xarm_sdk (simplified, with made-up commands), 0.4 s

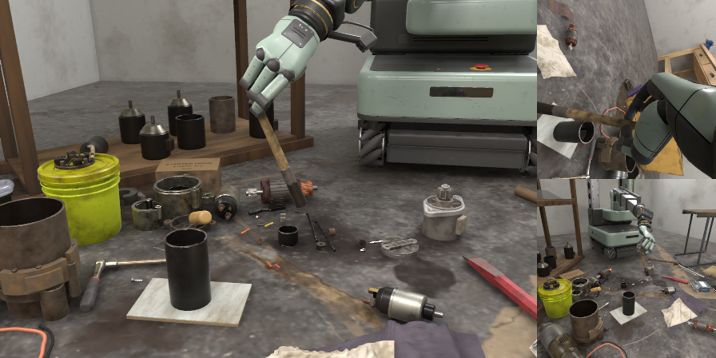R 870 -339 282, 4 -58 -82, 100 1 4, 1, tips 17 35 106, 19 56 108, 6 45 62, -10 43 55. Camera 1528 -153 430, -91 -23 -34, -24 97 -2
arm.set_servo_cartesian([869.8, -338.5, 282.2, 177.1, 35.2, 89.1])
arm.set_gripper_position(6)
arm.move_thumb(17.5, 34.8, 106.2)
arm.move_index(18.9, 56.3, 107.9)
arm.move_middle(6.4, 44.6, 62.4)
arm.move_ring(-9.9, 43.3, 55.2)

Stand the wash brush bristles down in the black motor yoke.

arm.set_servo_cartesian([913.0, -433.1, 289.4, 174.7, 50.8, 87.5])
arm.set_gripper_position(0)
arm.move_thumb(18.0, 40.0, 103.5)
arm.move_index(19.9, 50.5, 105.1)
arm.move_middle(6.4, 44.7, 62.4)
arm.move_ring(-9.9, 42.8, 55.5)
